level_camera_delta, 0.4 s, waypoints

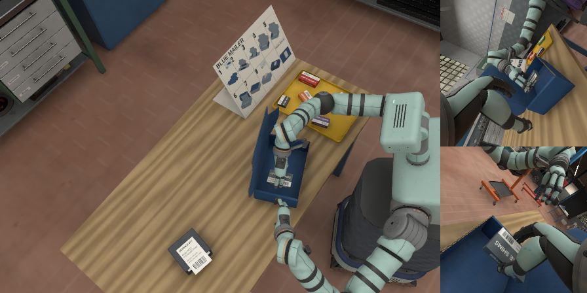R 100 1313 578, 0 100 0, -29 0 -96, 50, tips 12 9 104, 18 71 105, 3 71 105. L 73 1240 413, -26 88 39, -14 36 -92, 60, tips 13 -3 105, 18 -76 105, 3 -76 105. Base. Camera 1423, -9 87 48, 99 10 0

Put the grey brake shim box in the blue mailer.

R501564501500501500485t500517498i500490499m500493499 L500500500500500500501t499500500i500500500m500500500 B500500500
